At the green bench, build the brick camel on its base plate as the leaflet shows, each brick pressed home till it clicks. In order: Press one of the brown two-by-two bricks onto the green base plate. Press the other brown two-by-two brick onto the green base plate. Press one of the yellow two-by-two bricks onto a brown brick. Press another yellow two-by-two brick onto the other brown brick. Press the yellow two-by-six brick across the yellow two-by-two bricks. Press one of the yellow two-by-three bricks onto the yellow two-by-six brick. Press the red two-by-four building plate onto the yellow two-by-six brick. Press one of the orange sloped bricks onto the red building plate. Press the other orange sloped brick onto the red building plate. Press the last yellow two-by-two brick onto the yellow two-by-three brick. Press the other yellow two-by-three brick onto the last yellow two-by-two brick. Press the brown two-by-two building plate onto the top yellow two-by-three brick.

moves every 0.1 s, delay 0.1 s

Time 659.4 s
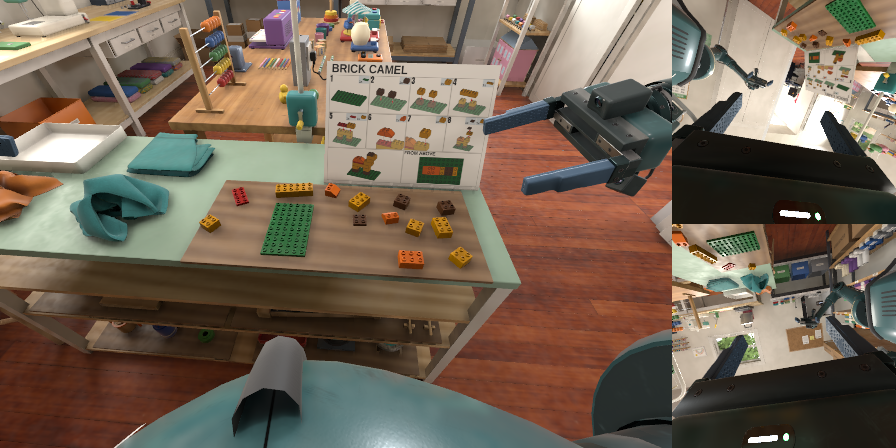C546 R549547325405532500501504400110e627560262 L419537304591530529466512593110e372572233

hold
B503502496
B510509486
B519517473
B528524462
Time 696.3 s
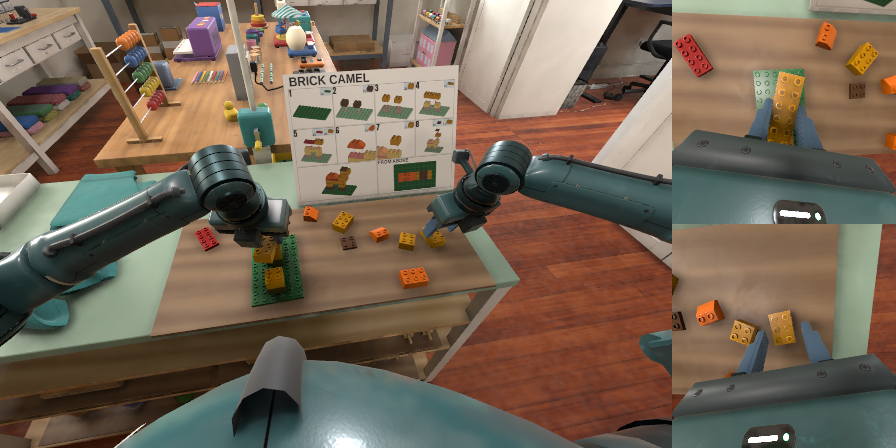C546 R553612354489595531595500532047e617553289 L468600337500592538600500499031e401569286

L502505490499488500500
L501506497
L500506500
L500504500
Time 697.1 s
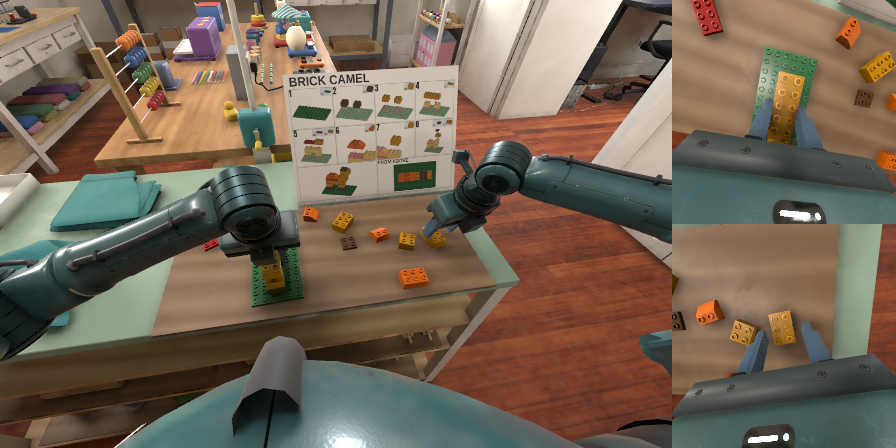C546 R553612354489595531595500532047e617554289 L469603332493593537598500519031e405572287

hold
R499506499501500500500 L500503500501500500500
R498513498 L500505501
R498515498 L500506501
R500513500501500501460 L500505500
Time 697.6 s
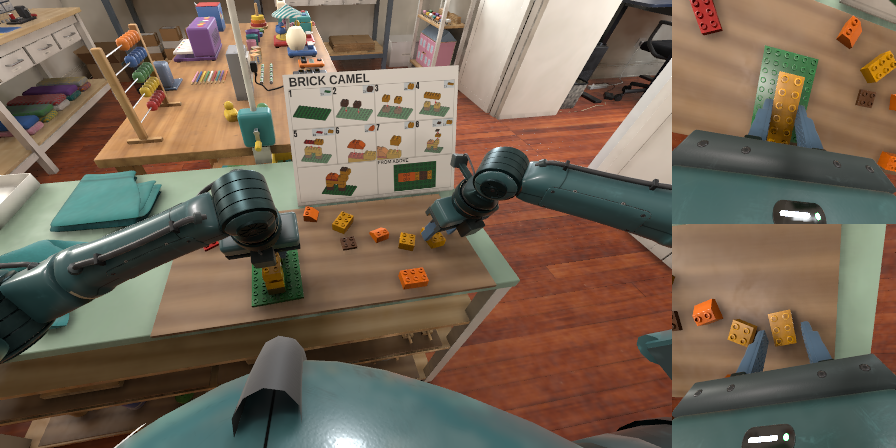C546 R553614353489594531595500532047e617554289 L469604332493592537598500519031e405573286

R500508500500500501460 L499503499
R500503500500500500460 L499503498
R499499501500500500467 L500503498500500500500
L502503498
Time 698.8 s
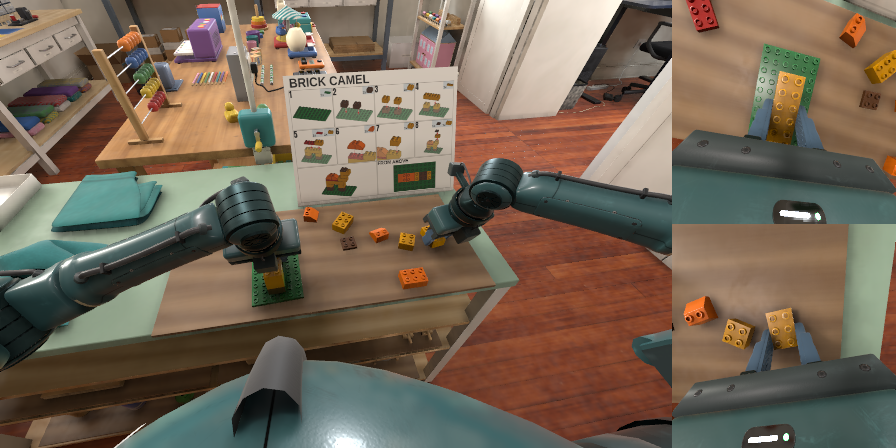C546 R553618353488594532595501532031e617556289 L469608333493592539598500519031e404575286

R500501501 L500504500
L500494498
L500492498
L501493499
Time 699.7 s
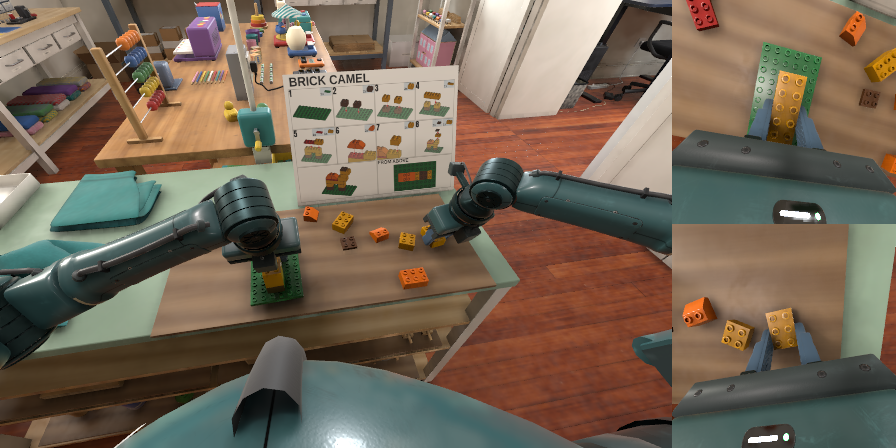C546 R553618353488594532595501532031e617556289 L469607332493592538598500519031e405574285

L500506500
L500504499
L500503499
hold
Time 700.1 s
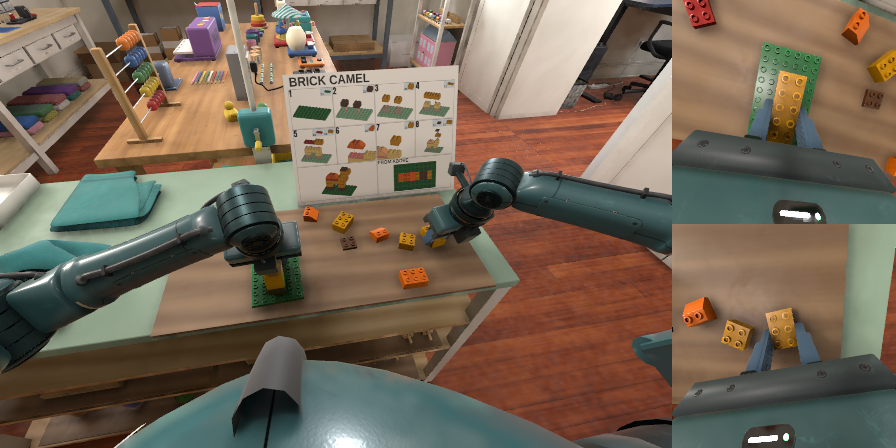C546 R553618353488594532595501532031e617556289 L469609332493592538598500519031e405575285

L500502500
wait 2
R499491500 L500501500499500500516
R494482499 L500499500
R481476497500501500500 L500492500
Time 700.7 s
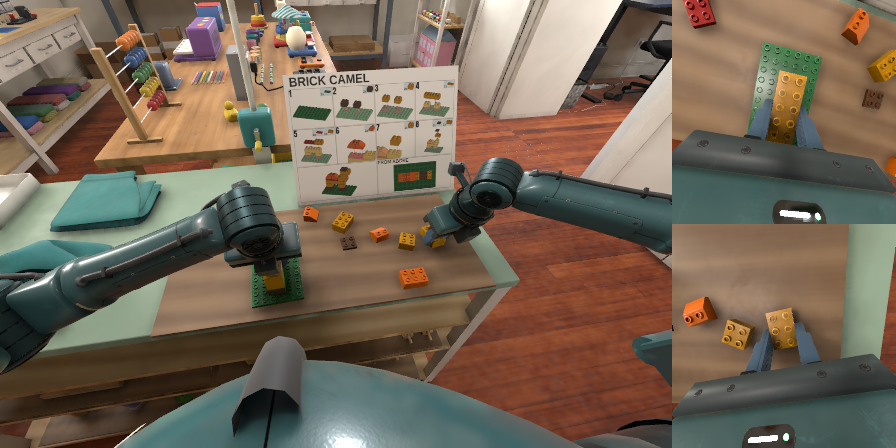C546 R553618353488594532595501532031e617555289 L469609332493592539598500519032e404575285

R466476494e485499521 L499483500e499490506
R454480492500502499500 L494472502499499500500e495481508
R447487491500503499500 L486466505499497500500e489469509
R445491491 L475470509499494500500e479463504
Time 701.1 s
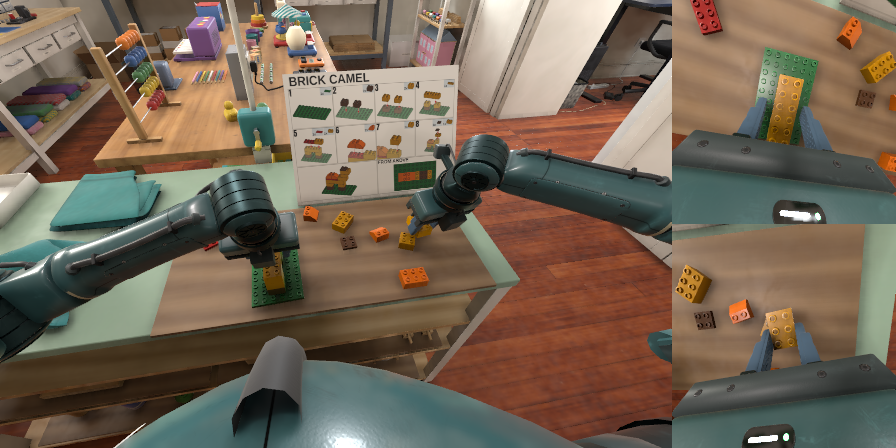C546 R540607351489594532595501531031e611555296 L468602332493592538598500520047e404571287

R445492491500502500500 L463478512499491500500e474470495
R444492491500502500500 L454488515499488499500
R444492491500502501500 L451496516498488499500
R445492490500502501500 L450501516498488500500
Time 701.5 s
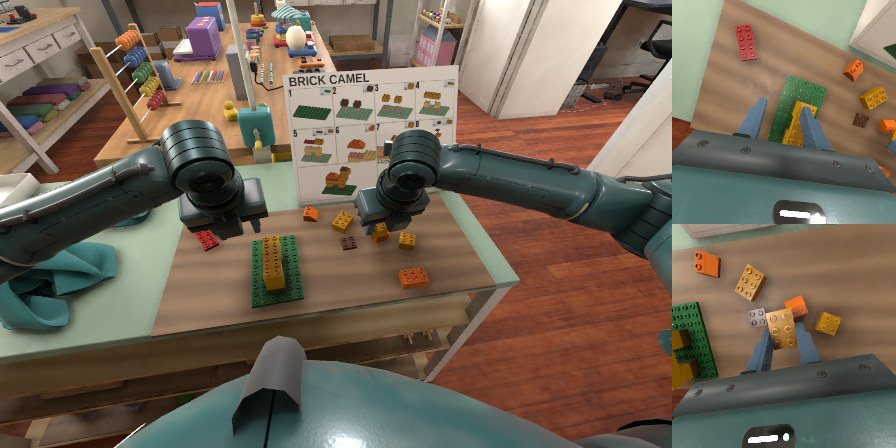C546 R516603347491594532596500527031e593559310 L453592337489593535595499532047e394559285

R445491491500503500500 L449501516499488500500
R445491491 L449501516499488500500
R445492490500502500500e444496513 L450501516499488499500
R447492491500502501500e447493509 L455504514499488499500
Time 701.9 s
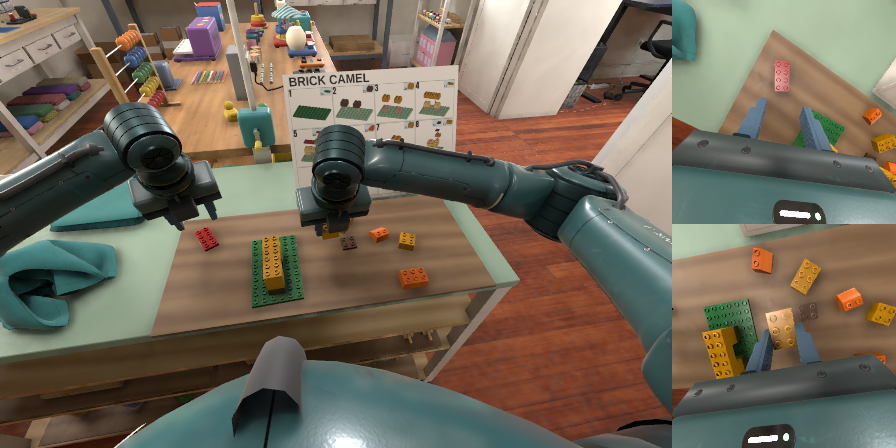C546 R492600343492594532597500524031e571560319 L432592344484594530588500548047e387558278

R449493491500502501500 L460507512499490500500
R458497493500502500500 L473512508499493500500
R469502495 L485514505500496500500e497501496
R484505497 L494510502
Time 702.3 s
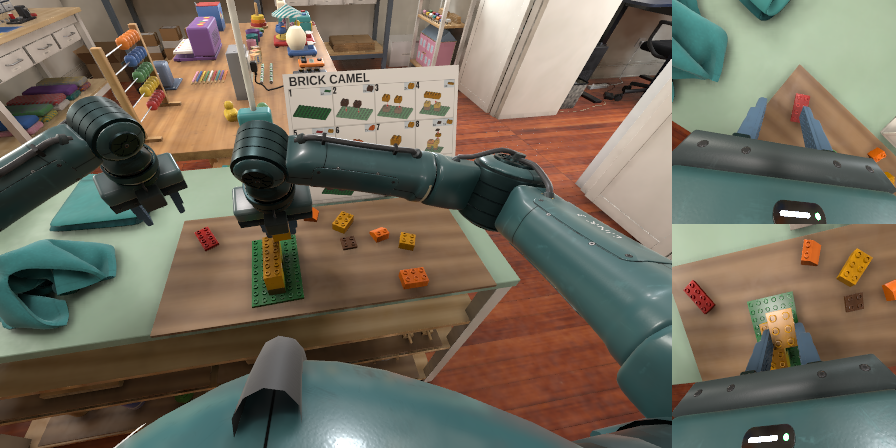C546 R471597339493594532598500520031e549558321 L416595349481595526580499560047e383558275

R495507499
R500506500
R501504501
hold
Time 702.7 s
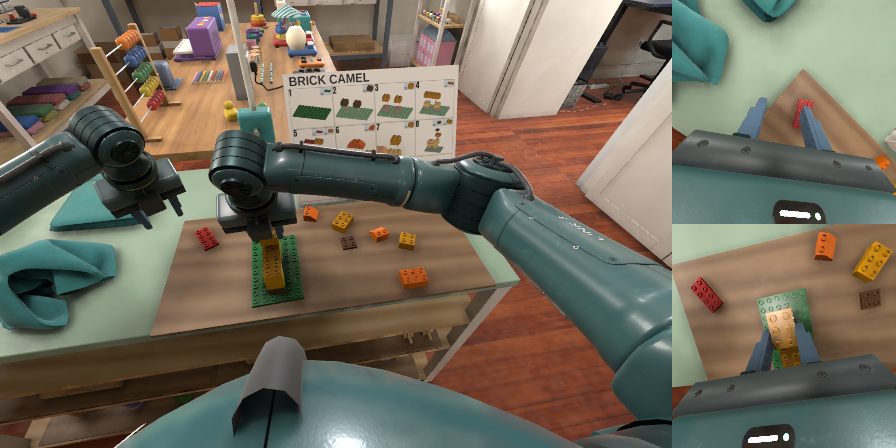C546 R467599339493594533598500520031e545559321 L414598350480594526579499562047e383558274

R500501500
hold
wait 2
R500501501
R500502501500501501500
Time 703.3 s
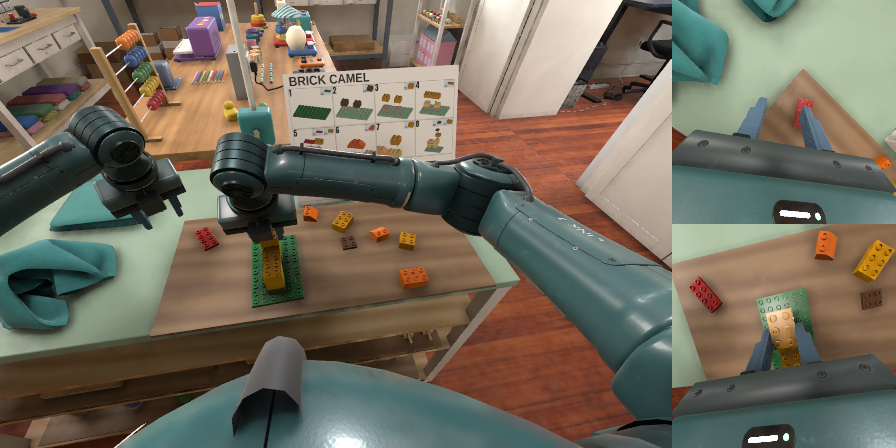C546 R467600339493594533598500520031e545559321 L414598350480594526579499562047e383558274

R500503501
R500504500
R499503499
R499502498
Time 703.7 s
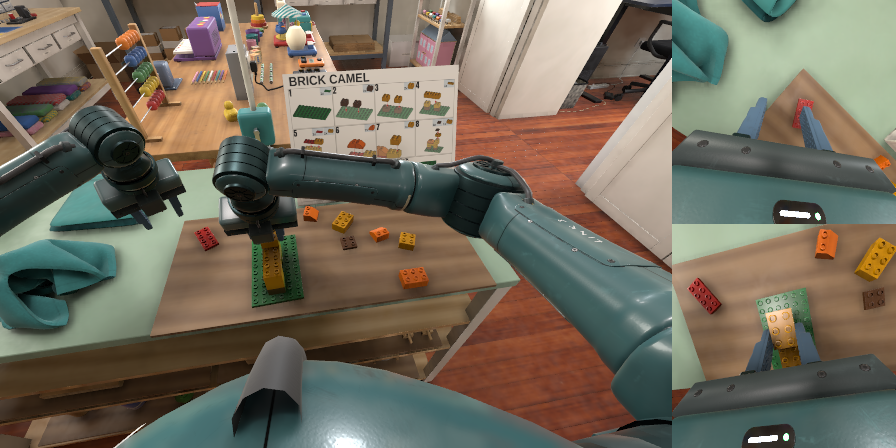C546 R467601339492594533598501519031e546560320 L414598350480594526579499562047e383558274

R500502498
R501502498
R502502500
R501503501
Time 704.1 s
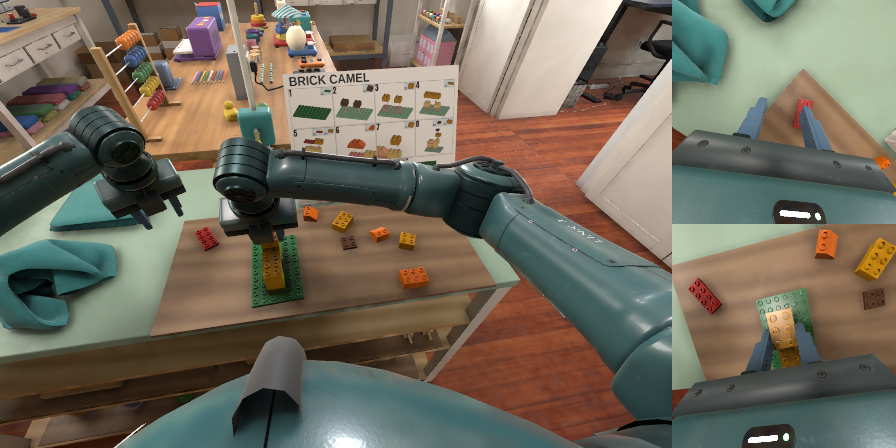C546 R467601339492594533598501520031e546560320 L414598350480594526579499562047e383558274

R500504501500500499500
R500506500
R500509500
R500513501
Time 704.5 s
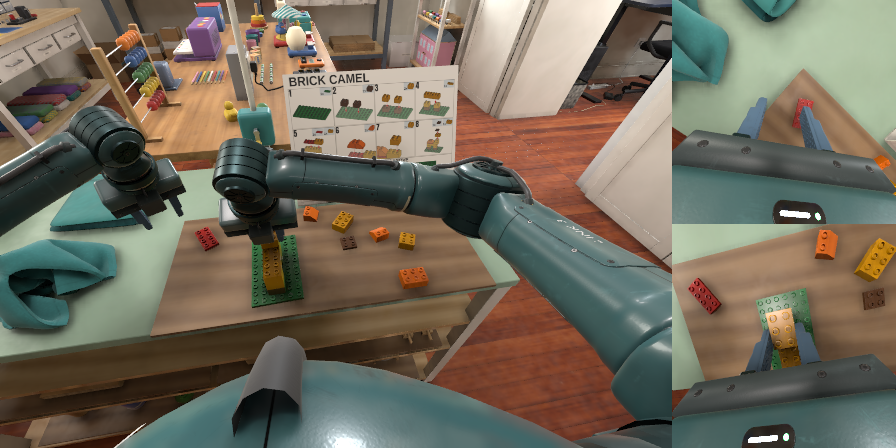C546 R467601339493594534598501520031e546560321 L414598350480594526579499562047e383558274

R500512501
hold
R500507500
R500503500
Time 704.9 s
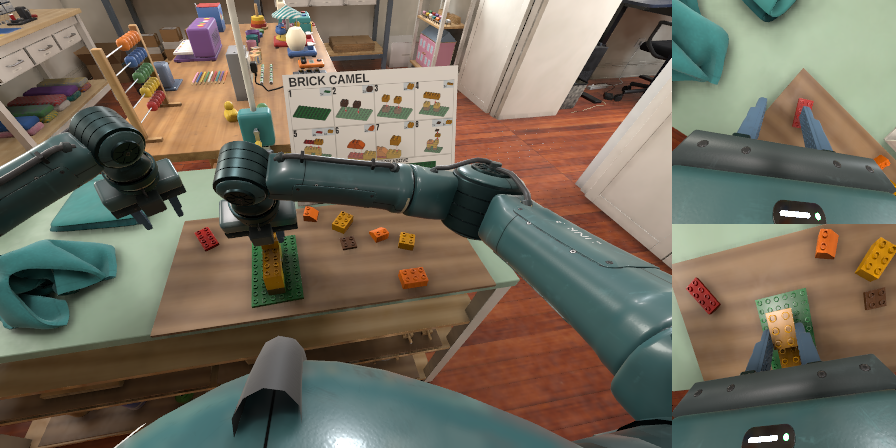C546 R467602339493594534598501520031e545561320 L414598350480594526579499562047e383558275

R500502500
hold
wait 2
R500501500499500500516
R500499500
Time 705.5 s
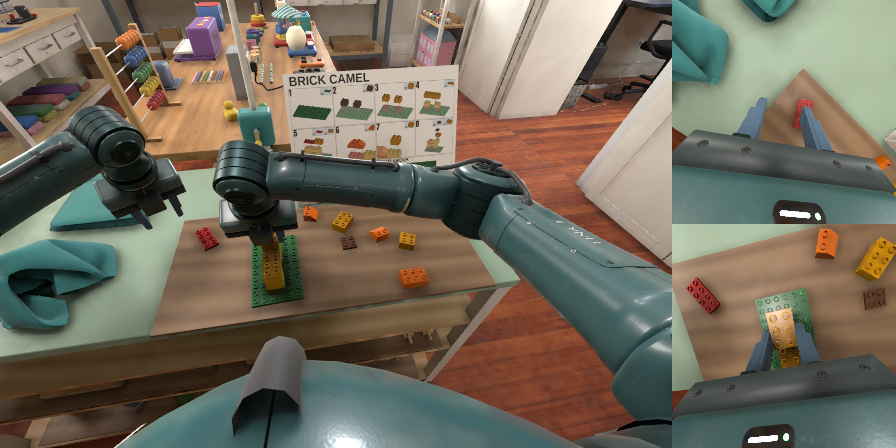C546 R467602339493594534598501520031e546561320 L414598350480594526579499562047e383558274

R500491500
R502482500 L502501501
R509472502500499500500 L508503504
R519467506500498500500 L516508508
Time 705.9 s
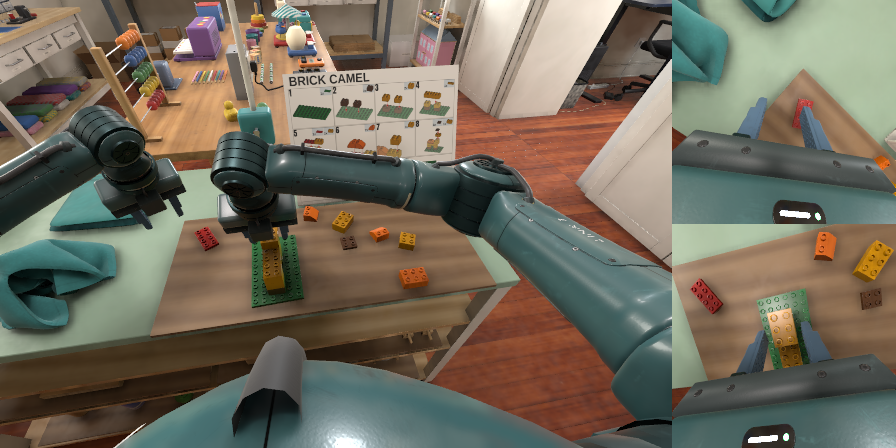C546 R467598339493594533598501520047e546559321 L414598350480594526579499562047e383558274

R532473511500496500500e531485505 L524516512
R542484514500494500500e543490502 L528523513
R548494516500494499500e549496498 L520525510500500501500
R550498516500494499500 L510522505
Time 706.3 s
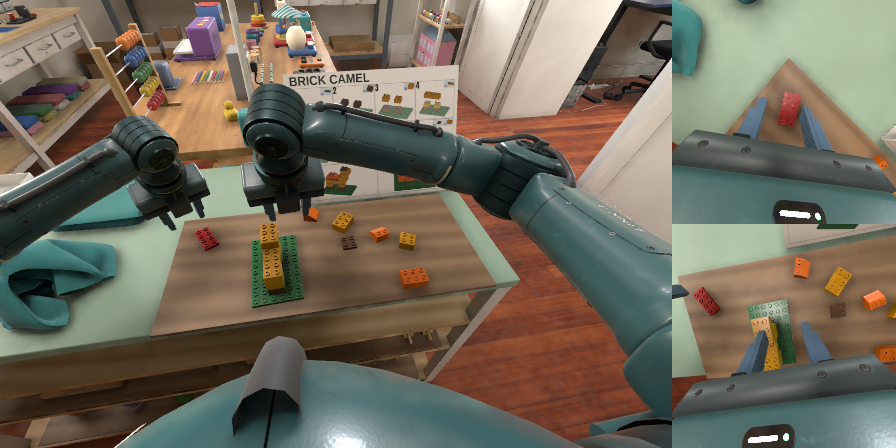C546 R478588342491594533597501524047e558554322 L422603354480595526579500562047e390561280

R552500517500493500500 L503514501500500500500
R552500517500493500500
R551502516500494499500 L500500500
R548505515500494499500
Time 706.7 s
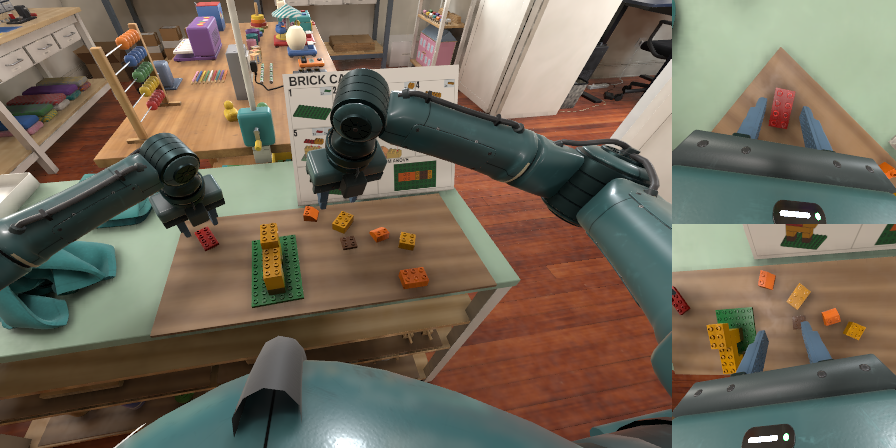C546 R502587350488594532594501535047e580554318 L426610356480594526579500562047e392564281

R541513513500495500500
R534522511500496500500
R522529508e519506486
R512531504500499500500
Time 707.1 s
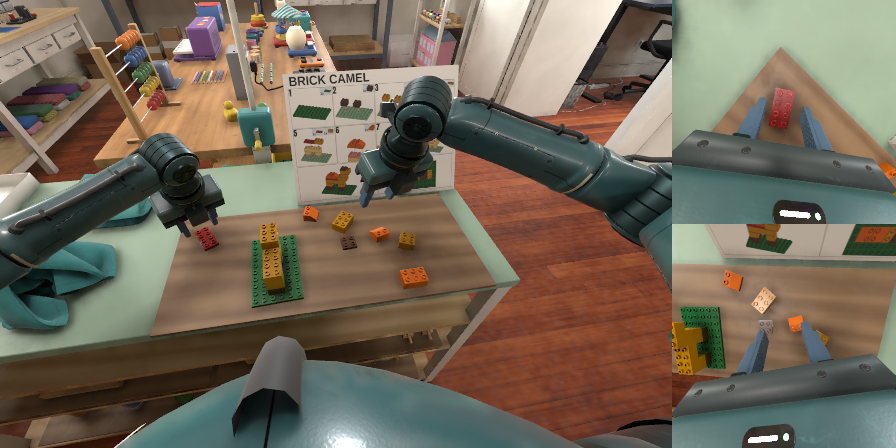C546 R520592356485594531591500542047e595555310 L426610356480594526579500562047e392564281

R505531502
R502529501
R500525500
R499520499
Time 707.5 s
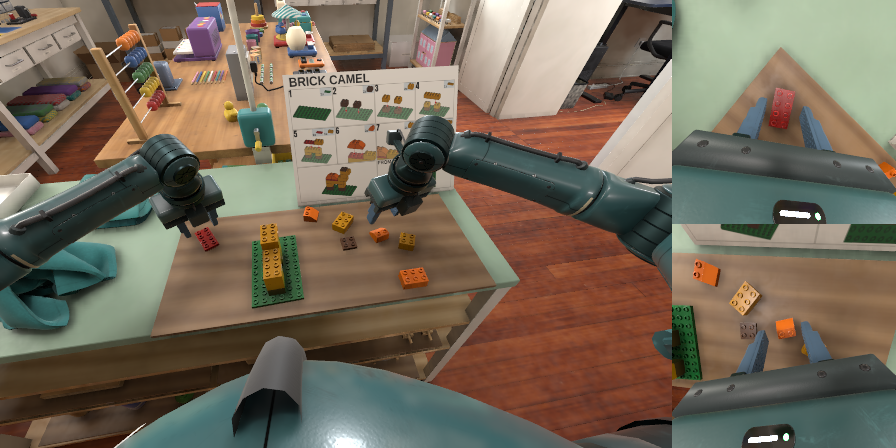C546 R523605357485594530590501543047e598560307 L426610356480594526579500562047e392564281

R500512500
R500504500
hold
hold
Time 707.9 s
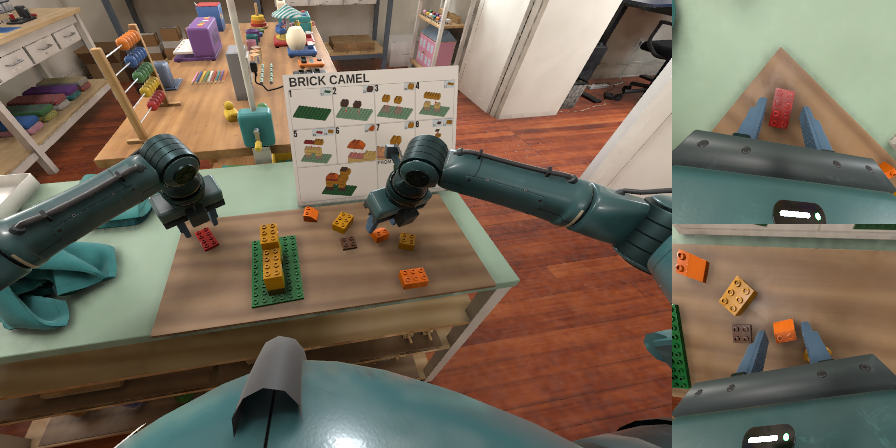C546 R523611357485594531590500543047e598562306 L426610356480594526579500562047e392564281

L500508500
L500515499500499499500
L500518499
L500515499
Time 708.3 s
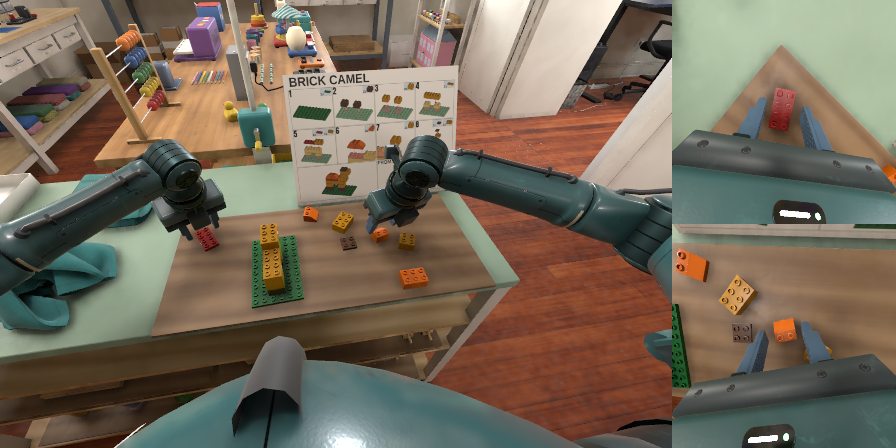C546 R523611357485594531590500543047e598562306 L426613355480595526579500562047e392565281

L500510500
L500504500
hold
L500499500500500500460
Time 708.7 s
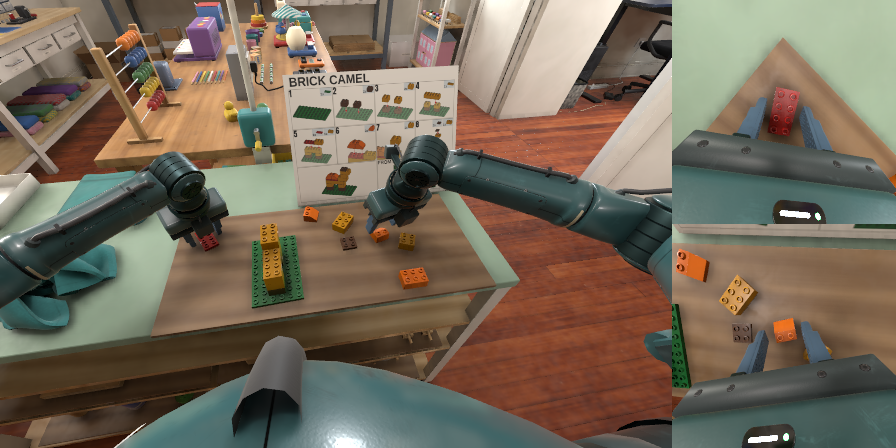C546 R523611357485594531590500543047e598562306 L426618355480595526578499562047e393567280

L500500500500500500460
L500500500500500500460
L500500500500500500462
hold
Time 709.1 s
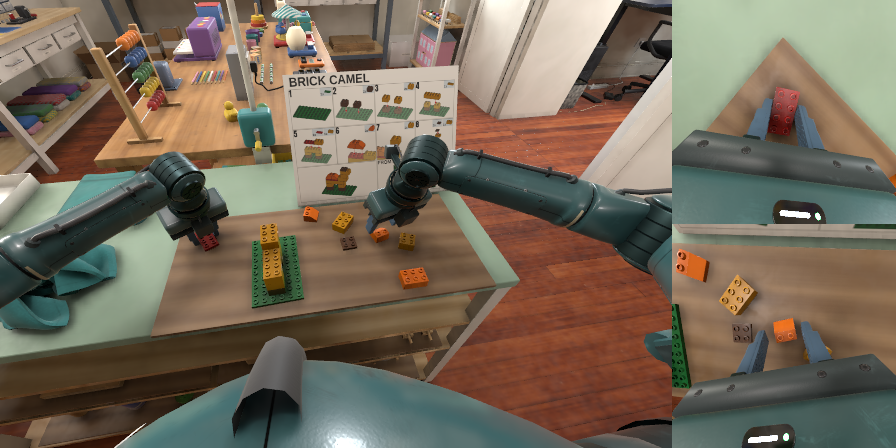C546 R523611357485594531590500543047e598562306 L426618355480595526578499562033e393567280

hold
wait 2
L500493500
L500484500
L500472500
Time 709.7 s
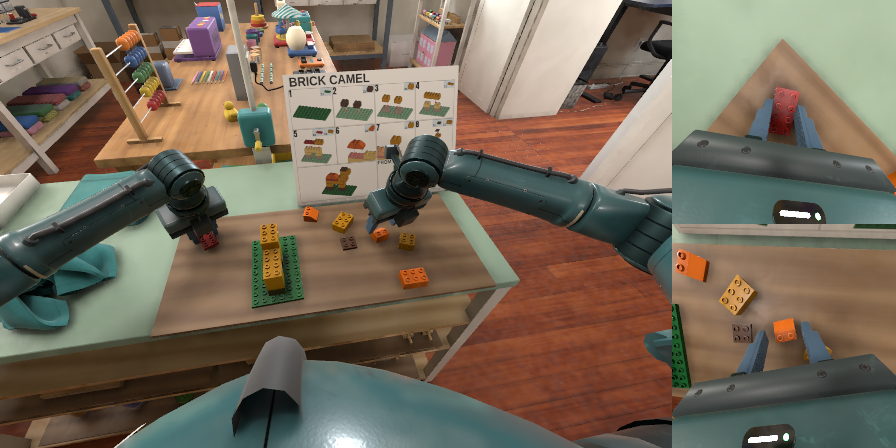C546 R523611357485594531590500543047e598562306 L426616355480595526578499562031e393567280

L501464499
L505459497500502500500e496481505
L510460494500504500500
L522466487500507500500
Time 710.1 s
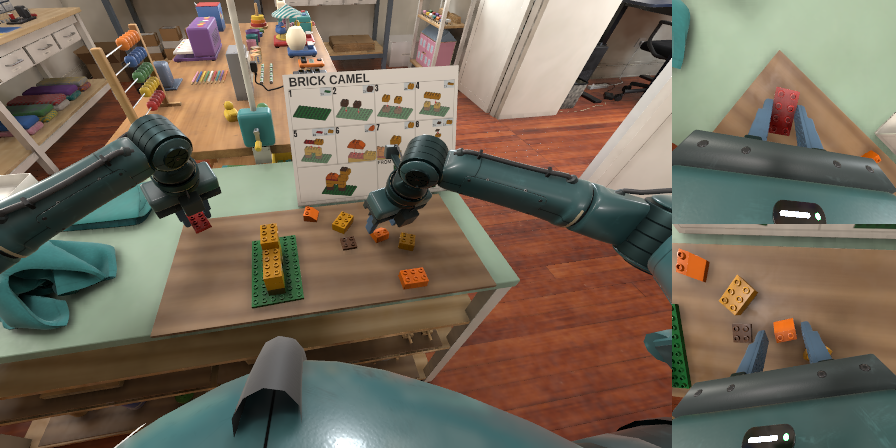C546 R523611357485594531590500543047e598562306 L427600354481594527580499561031e391561282

L533475480500510500500
L541487475500512501500
L544495472499513500500
L547500471499514500500
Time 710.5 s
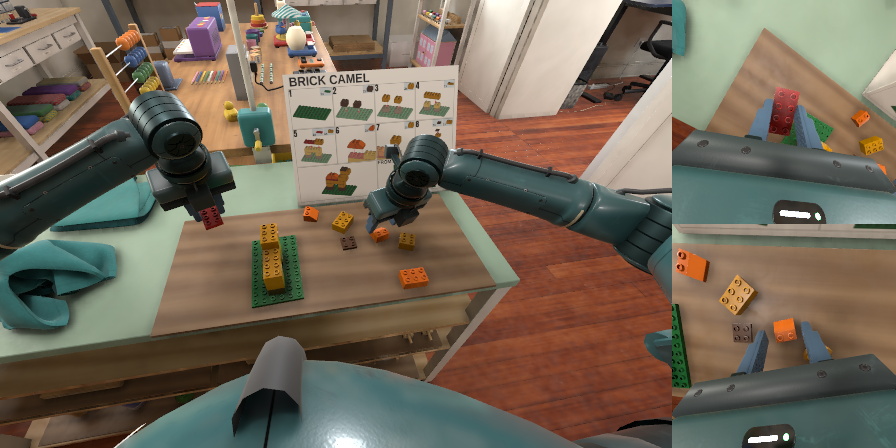C546 R523611357485594531590500543047e598562306 L442591345484594530588500548031e392558284

L547501472500515500500e511497510
L545501472500514500500e512490512
L541501474499513500500e514494512
L534504479499511500500
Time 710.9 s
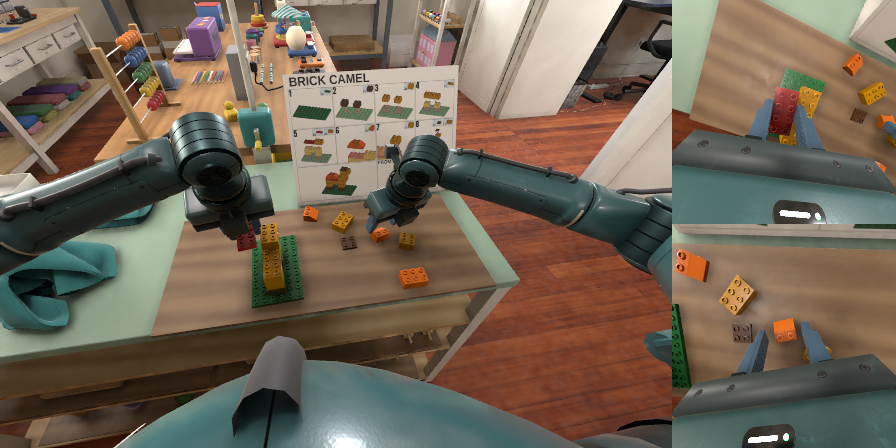C546 R523611357485594531590500543047e598562306 L461592333490594532596500529031e397557288

L524507485500508500500
L513508492
L505507497
L500506500
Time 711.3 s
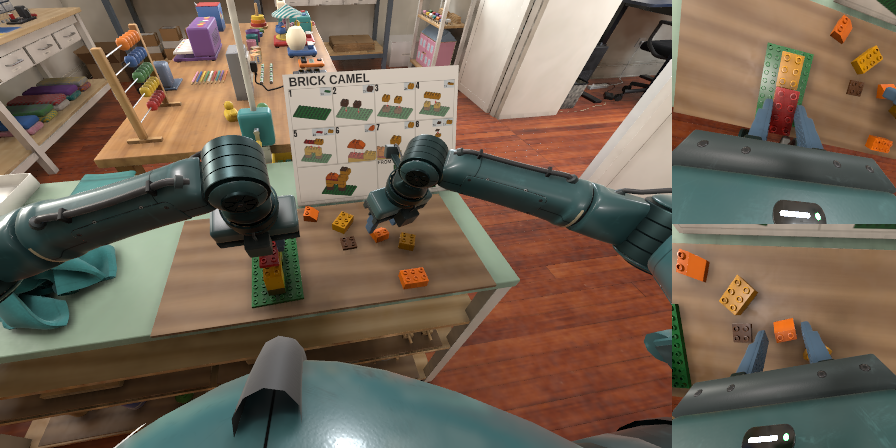C546 R523611357485594531590500543047e598562306 L470594328493594533598501519031e403558291

L499504500
L499502500
hold
hold
R499507501501499500500 L499502500499500499500
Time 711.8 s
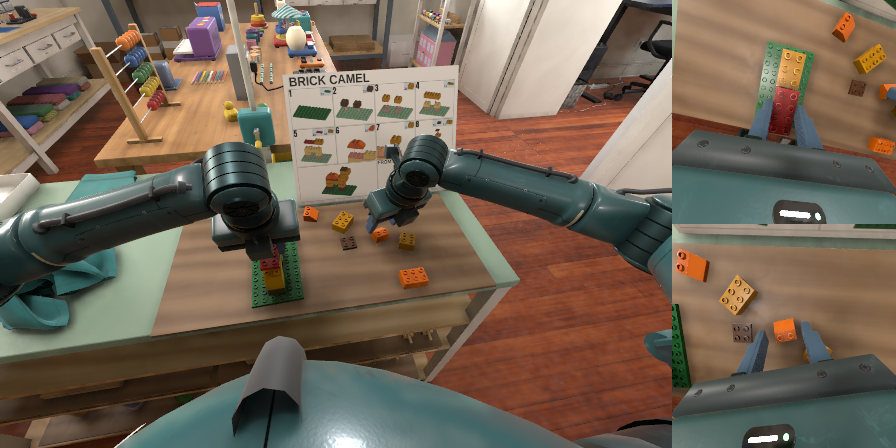C546 R523611357485594531590500543047e598562306 L470596328493594533598500519031e402559291

R499514502 L499504500
R499517501501499500500 L499507500499500500500
R500515501501499500460 L500509500
R500509500501500500460 L501509500
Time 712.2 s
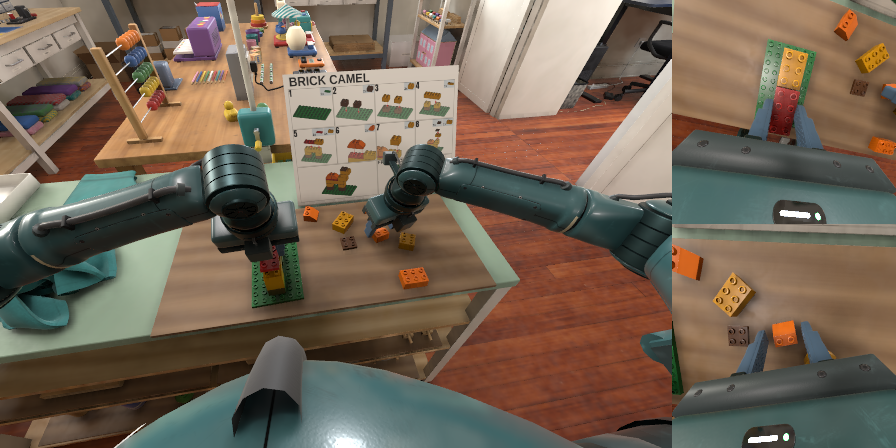C546 R523615357485594531590500544047e598564305 L469597328494595531598500519031e402560290

R500503500500500500460 L501508500
R500499500500500500464 L500507500
L499505500
L500503501
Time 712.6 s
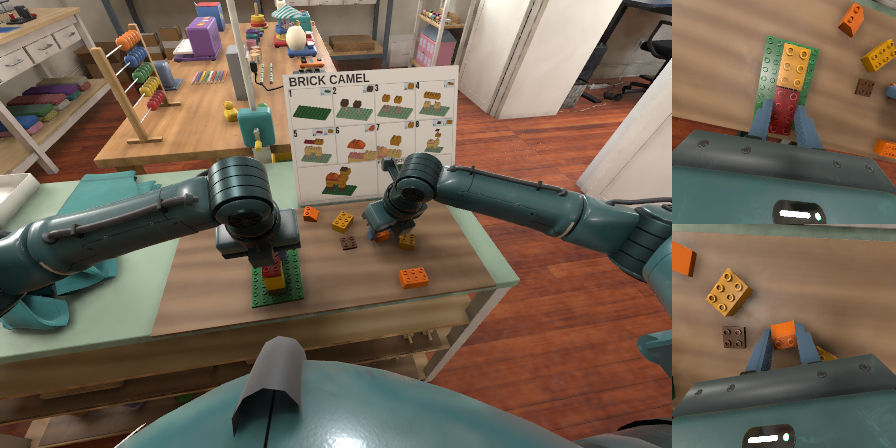C546 R523618357485594532590500544031e598565305 L469601328494595531598500519031e402562290

L501503501
L500503502
L498503501
L498503500
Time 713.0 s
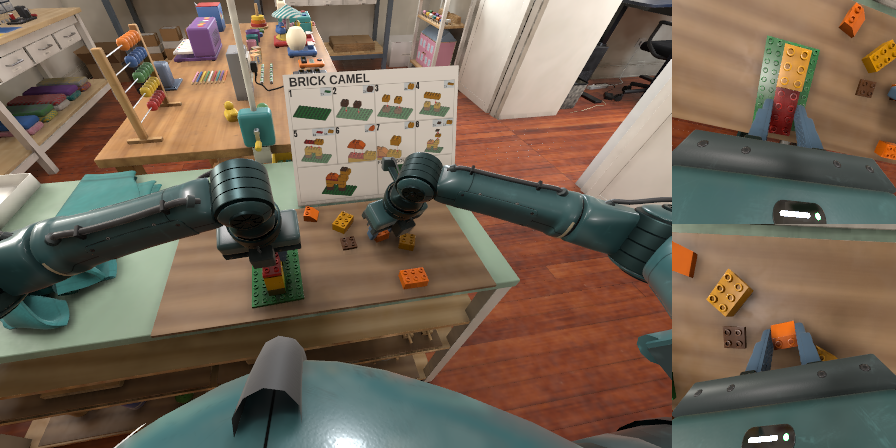C546 R523617357485593532590500544031e598565305 L470601328493595531598500520031e402562290

L498503499
L499504499
L500506500
L500512500
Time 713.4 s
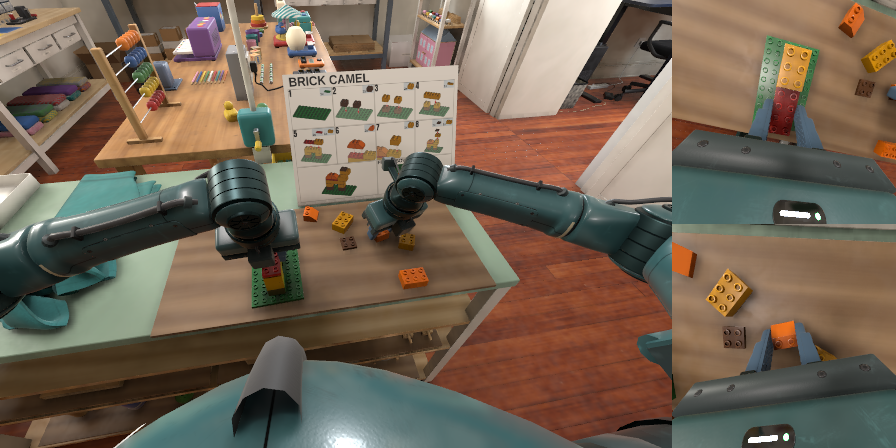C546 R523617357485593532590500544031e598565305 L469601328494595532598500520031e402562290

L499517501499500500500
L499517501
L499514501
L499509500
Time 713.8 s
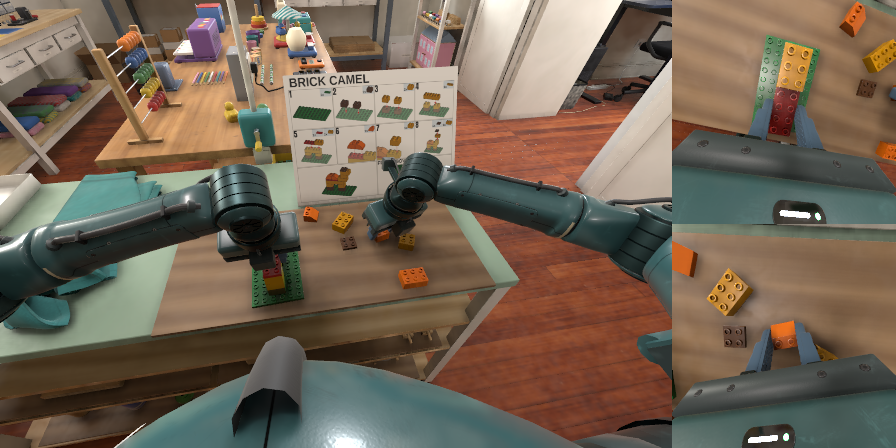C546 R523617358485593532590500544031e598565305 L469603329494594532598500519031e402563290

L499505500
L500504499
hold
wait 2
R500493500 L500503500499500500516
